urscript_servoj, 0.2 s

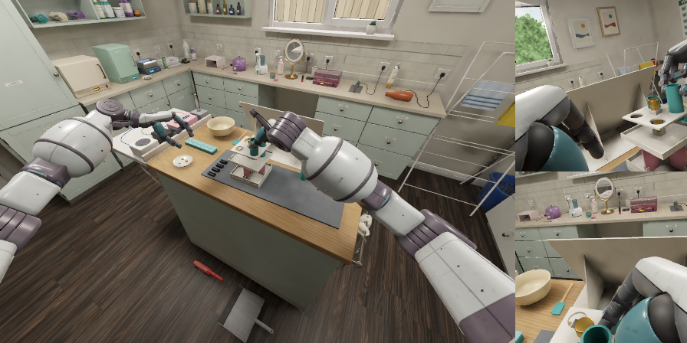R joints 59 29 -50 111 21 -78 98, 751 9 229, 31 56 -77, 89 -46 2, 16, tips 21 33 153, 23 83 155, 9 56 78. L joints 66 47 -43 65 121 -68 -48, 802 310 212, -4 -56 -83, -60 68 -43, 27, tips 21 -25 153, 23 -91 155, 8 -54 93. Torso joints 553. Base. Head 0 43. Camera 131 0 649, 73 0 -68, 0 -100 0
servoj([1.0343, 0.5132, -0.8752, 1.9436, 0.3707, -1.3604, 1.7162]) # right
rq_move(220) # right
set_thumb([0.021, 0.033, 0.153]) # right
set_index([0.023, 0.083, 0.155]) # right
set_middle([0.009, 0.056, 0.078]) # right
servoj([1.1499, 0.8126, -0.7491, 1.1307, 2.1119, -1.1930, -0.8297]) # left
rq_move(197) # left
set_thumb([0.021, -0.025, 0.153]) # left
set_index([0.023, -0.091, 0.155]) # left
set_middle([0.008, -0.054, 0.093]) # left
set_torso([0.553])
set_base([0.000, 0.000, 0.0000])
set_head([0.0025, 0.7497])

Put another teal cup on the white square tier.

servoj([1.0113, 0.5214, -0.8955, 1.9330, 0.3451, -1.3222, 1.7314]) # right
rq_move(253) # right
set_thumb([0.022, 0.043, 0.150]) # right
set_index([0.025, 0.072, 0.152]) # right
servoj([1.1509, 0.8135, -0.7485, 1.1325, 2.1120, -1.1928, -0.8288]) # left
set_index([0.022, -0.091, 0.155]) # left
set_middle([0.008, -0.054, 0.092]) # left
set_base([0.000, 0.000, -0.0001])
